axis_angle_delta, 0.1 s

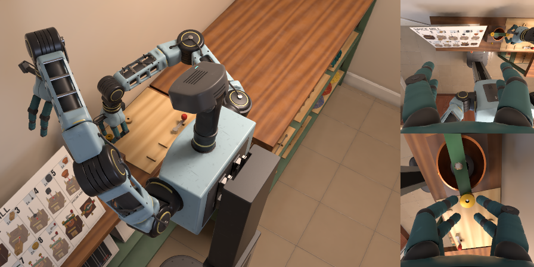R 443 -90 164, 0 0 -100, 98 -20 0, 30, tips 19 -23 130, 19 24 131, -19 20 130, -19 -21 130. L 376 212 583, 0 0 -100, 0 -100 0, 112, tips 19 66 131, 19 -66 131, -19 -66 131, -19 66 131. Base. Camera -318 835 1572, 27 -59 -76, -85 -51 9

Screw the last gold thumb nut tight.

right position: 1.0 0.1 0.1; rotation: 0.00 -0.01 1.00 34.5; gripper: 3.1; thumb: 0.0 0.0 0.1; index: 0.0 0.0 0.0; middle: 0.0 0.3 0.1; ring: 0.0 -0.2 0.1
left position: 0.0 0.0 0.0; rotation: -0.07 0.99 -0.12 0.1
base: 0.0 0.0 0.0
